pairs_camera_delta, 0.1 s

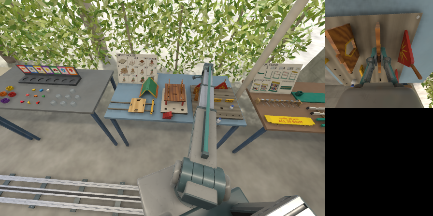R 370 -190 1201, 0 61 79, 6 -79 61, 7. Base. Camera 909, 0 -61 -79

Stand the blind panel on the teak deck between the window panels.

position x=+0 y=-3 z=-4 grip=-7 | base forward=+0 left=+0 turn_left=+0.0
